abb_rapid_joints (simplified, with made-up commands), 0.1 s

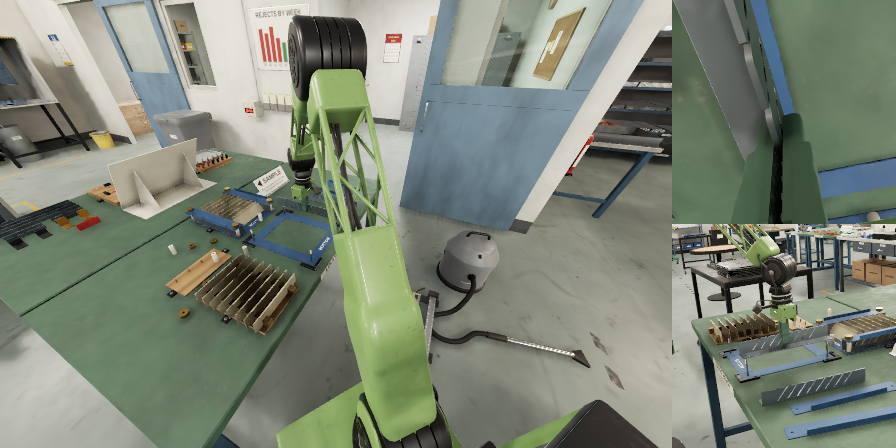R joints 7 34 103 0 43 134, 828 -91 73, 0 0 -100, -63 78 0, 3. Torso joints 542. Base. Camera 19 156 628, 72 -35 -60, -44 -90 0
MoveAbsJ [6.8,34.0,102.8,0.1,43.3,134.3], v10, fine, tool0;
g_MoveTo 2.7;
Set_torso [542.1];
Set_base [0.0,0.0,0.0];

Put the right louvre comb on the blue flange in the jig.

MoveAbsJ [6.9,34.2,103.0,0.6,42.7,134.2], v30, fine, tool0;
g_MoveTo 0.0;
Set_base [0.1,-0.1,0.0];
